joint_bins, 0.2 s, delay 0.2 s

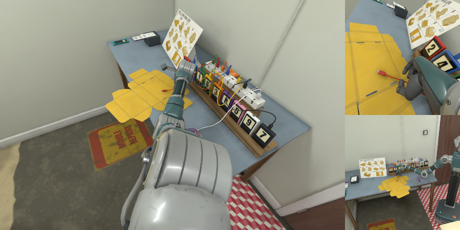R joints 18 39 91 64 -1 -68 -9, 181 -815 844, 20 3 -98, 11 -99 0, 7, tips 18 31 106, 18 63 108, 6 44 75, -10 40 66, -21 39 59. Torso joints 722. Base. Head -80 49. Camera 65 -84 1441, 12 -64 -76, -98 -18 0

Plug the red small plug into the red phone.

128 127 128 129 128 128 128 20 128 128 128 128 128 128 128 128 128 128 128 128 128 128 128 128 128 128 128 128 128
